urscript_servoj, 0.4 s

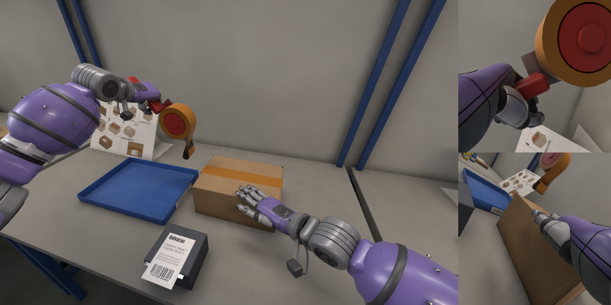R joints 78 30 -75 103 40 -31 19, 505 93 70, 23 37 -90, 48 77 43, 29, tips 55 104 74, 27 142 98, 5 152 103, -17 144 99. L joints 73 65 -18 87 50 -57 -21, 619 524 311, 43 49 -76, -90 32 -30, 0, tips 17 -39 124, 20 -40 100, 5 -37 67, -9 -33 63. Torso joints 434. Base. Head 23 32. Camera 167 35 519, 78 33 -53, 39 -92 0
servoj([1.3541, 0.5234, -1.3065, 1.7938, 0.6971, -0.5341, 0.3397]) # right
rq_move(179) # right
set_thumb([0.055, 0.104, 0.074]) # right
set_index([0.027, 0.142, 0.098]) # right
set_middle([0.005, 0.152, 0.103]) # right
set_ring([-0.017, 0.144, 0.099]) # right
servoj([1.2767, 1.1337, -0.3172, 1.5103, 0.8713, -0.9978, -0.3735]) # left
rq_move(255) # left
set_thumb([0.017, -0.039, 0.124]) # left
set_index([0.020, -0.040, 0.100]) # left
set_middle([0.005, -0.037, 0.067]) # left
set_ring([-0.009, -0.033, 0.063]) # left
set_torso([0.434])
set_base([0.000, 0.000, 0.0000])
set_head([0.4052, 0.5599])

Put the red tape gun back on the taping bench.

servoj([1.4871, 0.6138, -1.2956, 1.8723, 0.8950, -0.6216, 0.2932]) # right
rq_move(187) # right
set_index([0.027, 0.140, 0.101]) # right
set_middle([0.004, 0.152, 0.103]) # right
set_ring([-0.018, 0.145, 0.098]) # right
servoj([1.2809, 1.1334, -0.3147, 1.5068, 0.8817, -1.0038, -0.3727]) # left
set_thumb([0.019, -0.053, 0.120]) # left
set_index([0.019, -0.035, 0.095]) # left
set_middle([0.005, -0.040, 0.061]) # left
set_ring([-0.009, -0.034, 0.062]) # left
set_base([0.000, 0.000, -0.0003])
set_head([0.4032, 0.5574])
